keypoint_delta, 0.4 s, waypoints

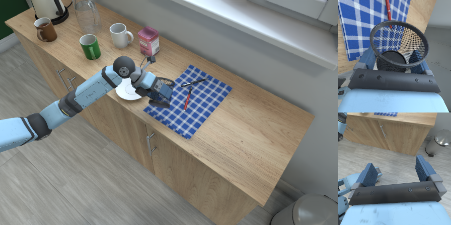R -120 525 -70, 24 56 79, 96 -2 -27, 94. L -42 719 579, 71 68 -15, 56 -69 -45, 79. Camera 1557, -1 82 57, 100 2 0

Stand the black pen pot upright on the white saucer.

R500500500 L426507524508500540536455582
